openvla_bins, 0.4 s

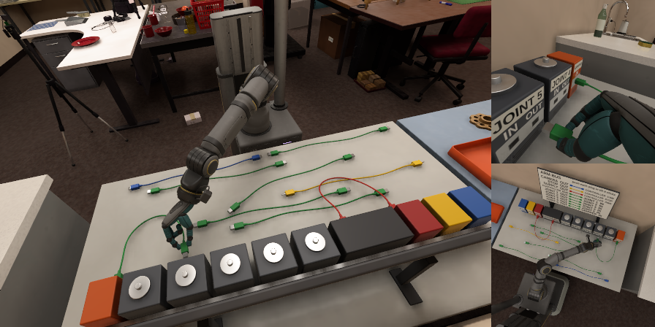R -160 206 582, 25 95 21, -95 27 -12, 6, tips 13 26 104, 13 50 105, 6 37 53. Base. Camera 611, -9 -68 -72

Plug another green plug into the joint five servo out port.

129 132 126 127 130 131 0 128 128 128 128 128 128 128 128 128 128 128 128
